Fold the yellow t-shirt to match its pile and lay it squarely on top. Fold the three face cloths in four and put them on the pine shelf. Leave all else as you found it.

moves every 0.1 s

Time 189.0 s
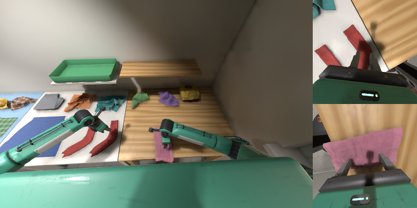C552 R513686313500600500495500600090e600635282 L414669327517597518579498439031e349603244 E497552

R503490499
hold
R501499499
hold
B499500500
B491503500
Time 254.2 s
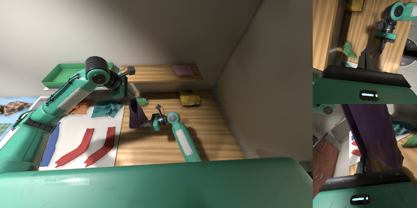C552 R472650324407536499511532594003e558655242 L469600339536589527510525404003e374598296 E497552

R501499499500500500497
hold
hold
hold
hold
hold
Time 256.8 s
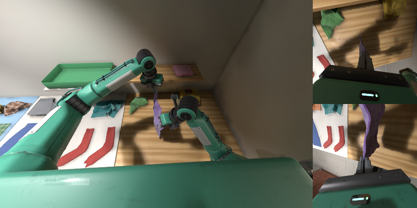C553 R506626310462592511589534529003e582645274 L499612358518598507594485469002e407591319 E497552

R516492494490510490500e541458554 L522515509494482501500
R515491494490510490500e533458547 L521515509494483501500
R513492495491510490500e525461539 L520514508494485501500
R512493497492509491500e518466530 L519513508495486501500
R509495497494507494500e513475520 L515511506497489501500
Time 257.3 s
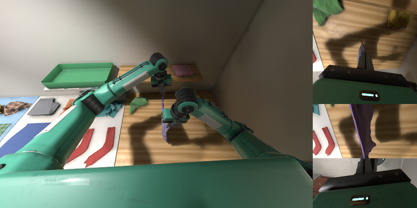C553 R513623309480598501598520509003e598624297 L510621363514599501599486499002e422593321 E497552

R506496497496505496500e509483513 L510507503498492501500
R503498498498503497500e504490507 L505503501
L501500500500498500500
hold
hold
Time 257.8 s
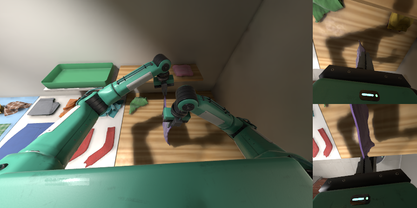C553 R515622308483598500598517505003e600619300 L512622364513599500599487505002e426594321 E497552

hold
hold
R498499498 L498498499
R497499498
L498498499
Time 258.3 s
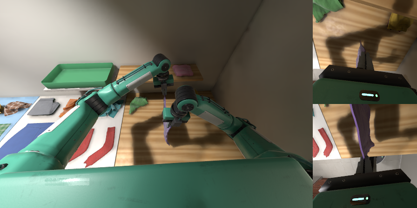C553 R514622308482598500598518505003e600620301 L512622364513599500599487505002e426594321 E497552

hold
hold
hold
hold
hold
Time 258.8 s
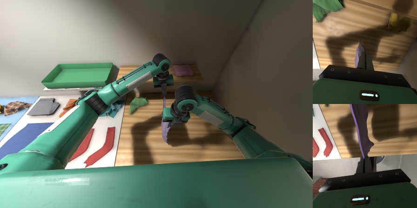C553 R514622308482598500598518505003e599620301 L512622364513599500599487505002e425594321 E497552

hold
hold
hold
hold
hold
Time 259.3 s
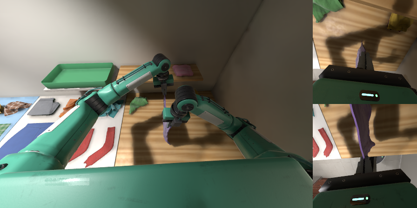C553 R514622308482598500598518505003e600620301 L512622364513599500599487505002e426594321 E497552

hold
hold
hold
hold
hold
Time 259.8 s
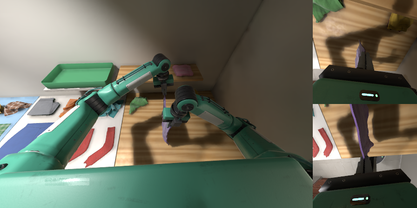C553 R514622308482598500598518505003e600620301 L512622364513599500599487505002e426594321 E497552

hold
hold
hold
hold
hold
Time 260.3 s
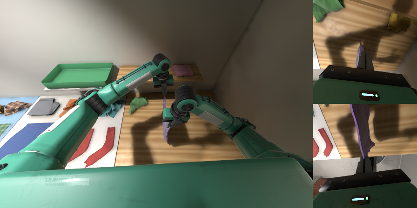C553 R514622308482598500598518505003e600620301 L512622364513599500599487505002e426594321 E497552

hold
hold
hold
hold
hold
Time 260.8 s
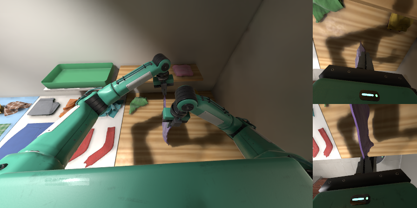C553 R514622308482598500598518505003e600620301 L512622364513599500599487505002e426594321 E497552

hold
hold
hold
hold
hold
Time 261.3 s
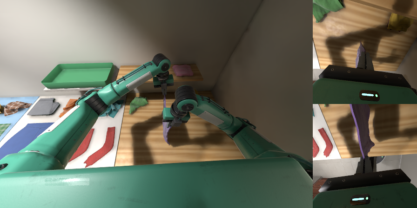C553 R514622308482598500598518505003e600620301 L512622364513599500599487505002e426594321 E497552

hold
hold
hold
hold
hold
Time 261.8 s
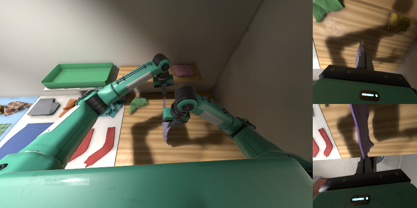C553 R514622308482598500598518505003e600620301 L512622364513599500599487505002e426594321 E497552

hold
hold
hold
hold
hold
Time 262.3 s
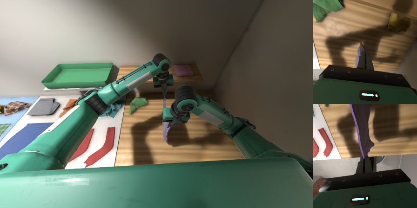C553 R514622308482598500598518505003e600620301 L512622364513599500599487505002e426594321 E497552

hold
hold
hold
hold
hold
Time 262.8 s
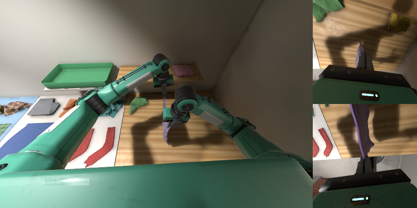C553 R514622308482598500598518505003e600620301 L512622364513599500599487505002e426594321 E497552

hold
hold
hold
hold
B497501500
B488503500
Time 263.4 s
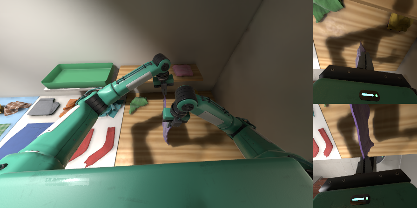C553 R514622308482598500598518505003e599620300 L512622364513599500599487505002e425594321 E497552

B473506500
B459509500
B449511500
B444512500
B444512500
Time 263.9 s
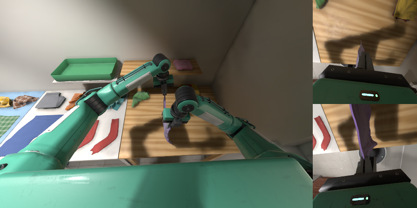C552 R514622308482598500598518505003e599620301 L512621364513599501599487504002e425594321 E497552

B450511500
B459509500
B472506500
B487503500
hold
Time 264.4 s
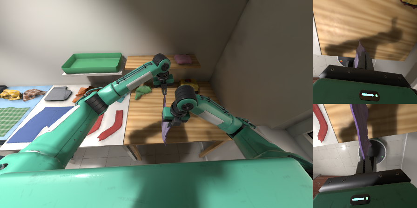C552 R514622310483598500598517505003e600620303 L512622366513599501599487504002e426594323 E497552

hold
hold
hold
hold
hold
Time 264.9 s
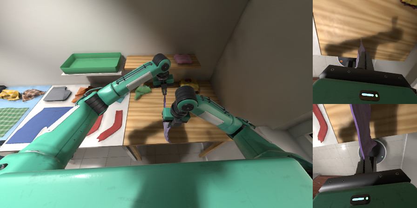C553 R514622308482598500598518505003e599620300 L512622364513599500599487505002e425594321 E497552

hold
hold
hold
hold
hold
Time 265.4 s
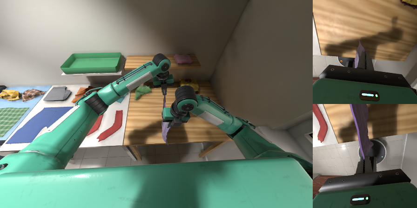C553 R514622308482598500598518505003e600620300 L512622364513599500599487505002e425594321 E497552

R498503498503500497500e500496504 L498502498498500502500
R497507498505501495500e498492509 L497507498496500504500
R494511498508501492500e495487515 L494512498493500506500e506492504
R492514498510501490500e491483520 L491515498492500507500e504487505
R489515497510501491500e487484519 L489515499493500506500e502492503
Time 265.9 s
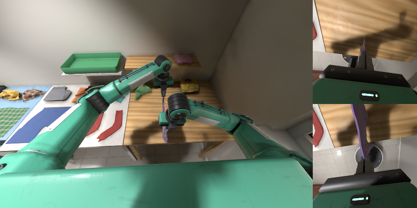C553 R512627308493599511600506505003e597615306 L509627364505599491600495505002e427591322 E497552

R487516497507501493500e485490516 L487516498495500503500
R483516497503500495500e483491515 L483517498
R479517497501500496500e481489516 L478518498499500499500
R476517497500500497500e480485518 L475517498500500498500
R474517497500500497500e477481520 L474517498500500498500
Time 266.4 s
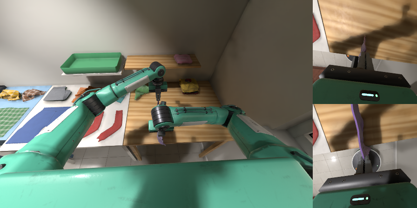C553 R503637307503598518600496504003e587608315 L500636363504599486600497505002e420595320 E497552

R473517497e475479520 L473517498501500498500
R474518497500501498500e474479519 L474518498501499497500
R476518497500501498500e473478518 L475518498
R477517497500500498500e472477516 L477517498500500498500
R478517497500500498500e472482512 L477517498500500498500
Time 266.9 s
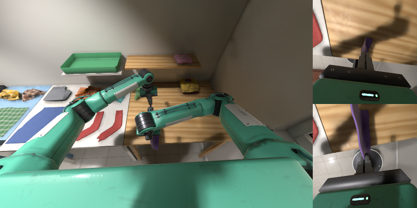C553 R489647307507598518600492504003e573597325 L487646363508599487600492505002e408600314 E497552

R478517497500500498500e473495505 L477518498500500498500
R478517497500500498500e474506499 L477518498500500498500
R478518497500500498500e475509497 L478518498501500498500
R478518498500500498500 L478517498501499498500
R478518497500500498500 L479518498
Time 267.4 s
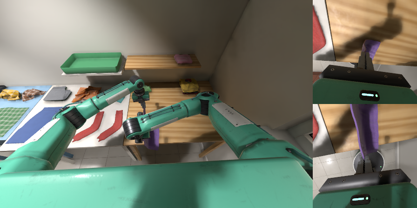C553 R477657306511598518599488503003e558598326 L474657362512598487599488505002e398605308 E497552

R479518497500500498500 L479518499500500498500
R479518497500500498500 L479519499500500498500
R479519497500500498500 L480519498500499498500e490511486
R480520497500500498500 L480520498501499497500
R480520497500500498500 L480520498501500497500
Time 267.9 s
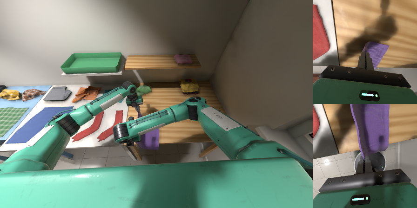C553 R466668306515597518599484503003e545603322 L463668362517598487599484506002e391610300 E497552

R481520497500500497500 L480520499501500498500
R481520498500500497500 L482521499500500498500
R482521498500501498500 L482521499500500497500
R482521497500500499500 L483521499
R483522497500500499500 L484522498
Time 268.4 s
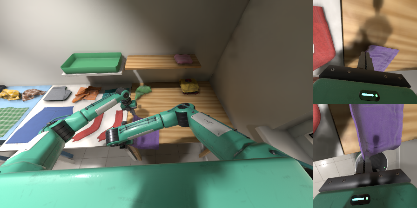C553 R455679305519596518598480503003e533608316 L453680361521597487598480505002e386613294 E497552

R486521497 L486520498
R488518498 L488518498
R491514498 L491514499
R494510498 L494510500
R498506497 L497505500
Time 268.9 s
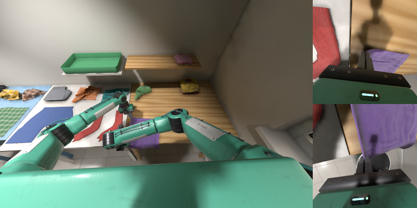C553 R449689305520596518598479502003e526612310 L446689361521597487598480506002e385615292 E497552

L500501499
R501499499
hold
hold
L499499500500499500500
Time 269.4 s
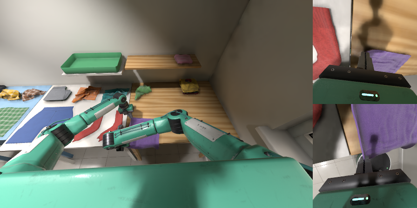C553 R449690305520596518598479502003e526613310 L446690361521597487598480506002e385615291 E497552

R500499500500499500500 L497499501
R499500501500498499500 L495499501500498500500
R498500501500498499500 L494500501
R497500501500498500500 L493500501500498500500
R497500502500498500500 L492500502500497500500
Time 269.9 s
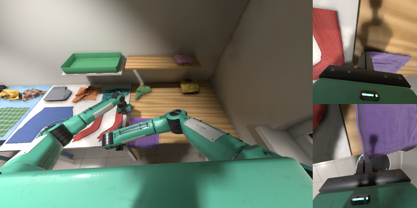C553 R447690306520596518598479506003e525612309 L443690362521597487598480509002e384615291 E497552

R498500502500498499500 L492500502
R498500501500498499500 L493500502500498500500
R498500501 L493500502500498500500
R499500501500499500500 L494500501500498500500
R499500501499498500500 L496499501
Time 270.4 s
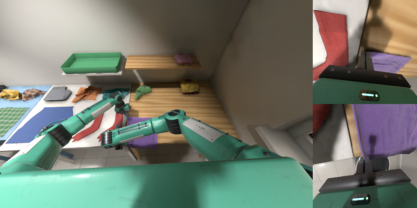C553 R446691308520596518597478508003e523612309 L439691363522597487597480512002e383615290 E497552

L497499501500499500500
hold
hold
hold
R502494499500500501500 L502493499500500502500
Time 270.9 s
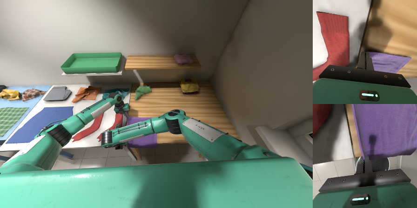C553 R446691308520596518597478510003e523612309 L438691364522597487597480513002e383615290 E497552

R504488499500500502500 L504486499500500503500
R507482499500500503500 L508478499500500504500
R509479498499500504500 L511474499501500505500e500489510
R511478498499500505500 L513473500501500505500
R512480499499500506500 L514475500500500505500
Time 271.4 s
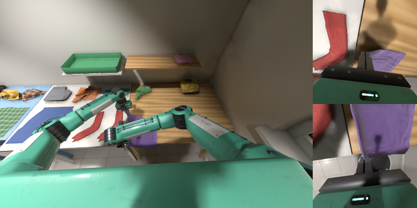C553 R449681308512598517599486509003e531610314 L442679364514598488599488512002e382611293 E497552

R513482499499500506500 L515478500500501506500
R514484499499500505500 L516480499500501506500
R516485498499499506500 L518481499500500506500
R517485498499499507500 L521483499500500505500
R520486499499500508500e534496509 L524484500501501505500
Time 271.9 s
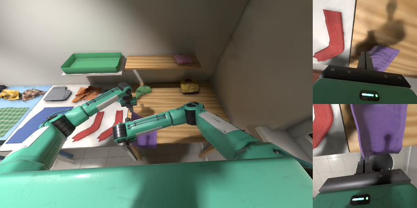C553 R457673308500599516599498510003e545609319 L451670363504599488599498511002e387608299 E497552

R522488499499500508500e536496508 L526485500501501505500
R523489499498500508500e538498505 L527486500500501505500
R523490499498500508500e539499502 L527488500500501505500
R523493499499500508500e539499500 L526492499501500505500
R523497499499500508500 L525496499501500505500
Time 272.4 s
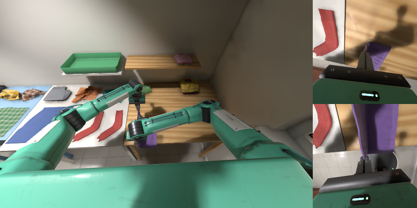C553 R468668308487598514599512510003e564607321 L464664364495599488599506509002e397606306 E497552

R523502499499500508500 L525501499500501504500
R522505499499500508500 L525505500500501504500
R522509499499500507500 L526509500501501504500
R522511499498500507500 L525512500501501504500
R521513499498500508500 L524515499501501503500
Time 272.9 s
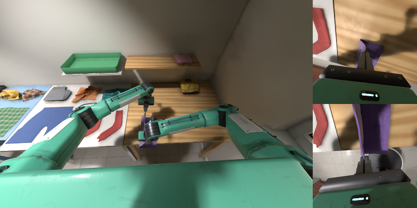C553 R481672308473595511596527509003e584609316 L478669364487599489599514507002e411608311 E497552

R520514499499500508500e535501486 L523516499501501503500e527501506
R518514499499500507500 L521516499501501504500
R516514499499500507500 L518516500
R515515499499500507500 L517517499500500503500
R514516500499500506500 L516518499501501503500
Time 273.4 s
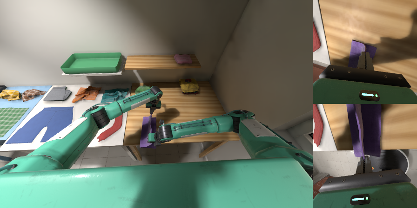C553 R490681308460591510592539509003e600611308 L489679364481598489598519507002e425610313 E497552

R513517499499499506500 L515520499501501503500
R512518499499500506500 L513521499501501503500
R510518499499500506500 L512520500
R507516499500500505500 L510518499500500502500
R505513499500500504500e507500495 L506515499500500502500
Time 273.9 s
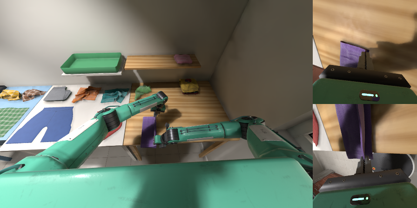C553 R495690308452587508587548508003e609613300 L495690364477597490597524506002e437612311 E497552

R503508499500500503500 L504511499
R501504499
R500501499 L499501499
hold
hold
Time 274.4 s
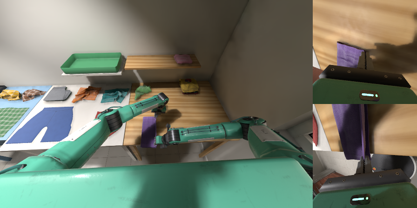C553 R496692308450586508587549509003e610613300 L496692364477597490597524505002e440613311 E497552

R498499498 L498499498
R497500497 L497499497
R496500496 L496500497
R496500496500500500510 L496500497500500501510
R497498497500500500507 L498498498500500500507
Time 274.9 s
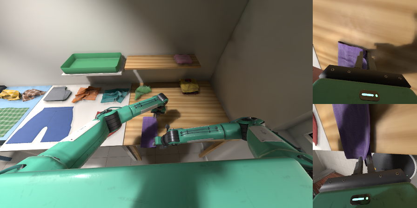C553 R495692307450586508587549509013e609614299 L495692363476597490597525505012e439613311 E497552

R499497499500500500503 L500497498500500500504
R500497499 L500497499
R501498499500500500504 L501497499500500500504
R501498499 L501497499
R502498499 L502498499
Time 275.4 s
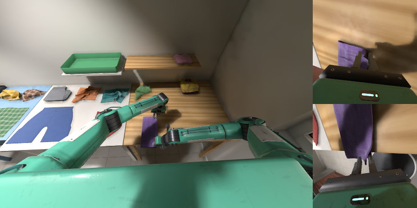C553 R495691307450586508587549508020e610613299 L495691363476597490597524505020e439613311 E497552

R504499499 L504499499
R507500500 L506499499
R509500500 L508499499
R509500499 L508500499
R508500499 L507500499
